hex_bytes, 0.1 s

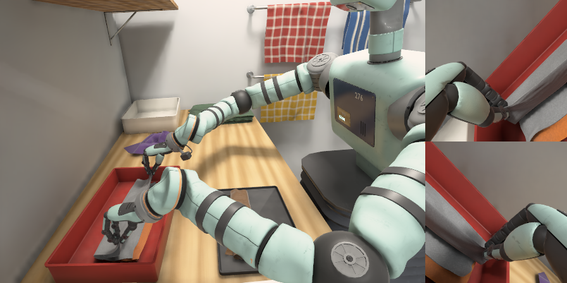R -217 410 665, -32 95 1, -95 -32 3, 0, tips 10 33 106, 14 43 105, 3 42 106. L -227 410 399, -32 95 1, 95 32 -3, 0, tips 10 -31 105, 14 -42 105, 3 -40 105. Base. Camera 1258, -2 43 90, 100 5 0

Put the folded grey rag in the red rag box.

8007CD82C82A7FC7FFFFF8008008008008008008008008008018398317C77F8803FF8800800800800800800800800800800800800
